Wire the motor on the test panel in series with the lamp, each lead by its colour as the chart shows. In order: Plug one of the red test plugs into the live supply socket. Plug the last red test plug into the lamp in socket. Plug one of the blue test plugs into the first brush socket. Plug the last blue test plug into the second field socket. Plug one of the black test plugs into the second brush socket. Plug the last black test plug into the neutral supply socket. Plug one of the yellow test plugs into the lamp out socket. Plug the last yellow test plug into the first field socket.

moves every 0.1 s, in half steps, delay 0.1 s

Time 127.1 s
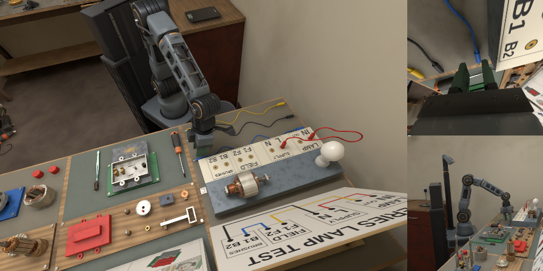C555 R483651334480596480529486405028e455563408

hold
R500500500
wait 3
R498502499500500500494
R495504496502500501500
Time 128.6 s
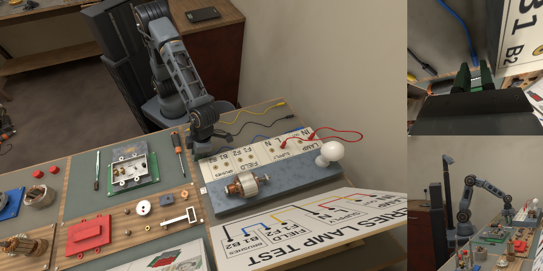C555 R480655331478596485529492405022e457565403

R500510500
R500510500
R500512500
R500512500
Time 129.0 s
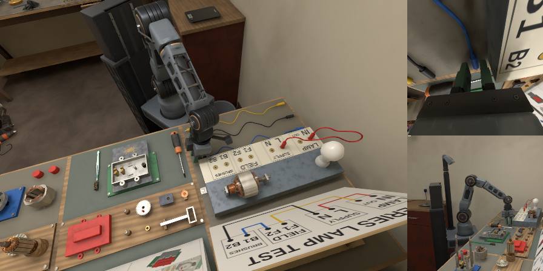C555 R480657331478596486529492405022e457565402

R500512500
R500512500
R500500500
hold
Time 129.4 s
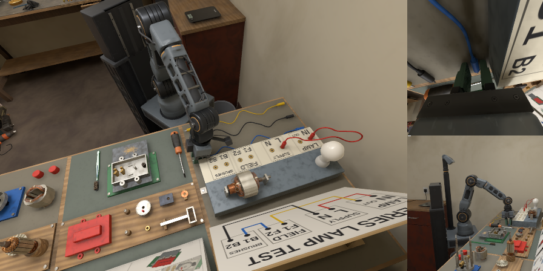C555 R480658331478596485529492405022e458565401

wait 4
R500500500500500500479
hold
hold
hold
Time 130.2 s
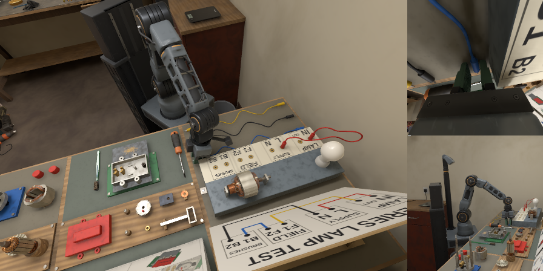C555 R480658331478597486529492405022e458565402

hold
hold
hold
hold
R494496516504502501500
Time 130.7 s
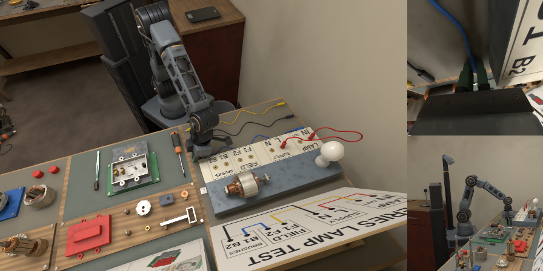C555 R480658331478596486529492405011e458565402

R491494532509502502500
R490496536510500503500
R491504532509500502500
R493504520
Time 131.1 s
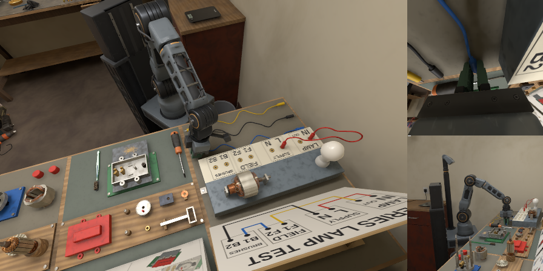C555 R479658336477597490528497404011e456564404

R496502507503500500500
R500500500
hold
hold
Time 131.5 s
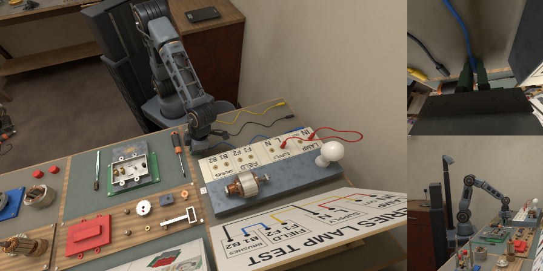C555 R478658339476597493528500404011e456564405

hold
hold
R502500501
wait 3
R500500500500500500510
R500500500500500500506
hold
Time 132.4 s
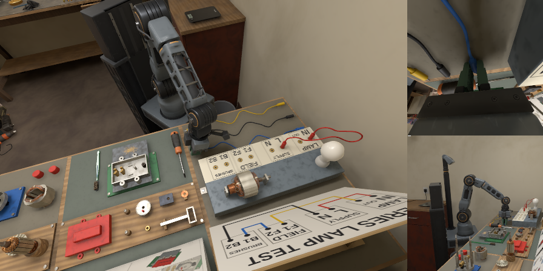C555 R478658339476597493528500404011e456564405

hold
hold
hold
R500498500498500506500
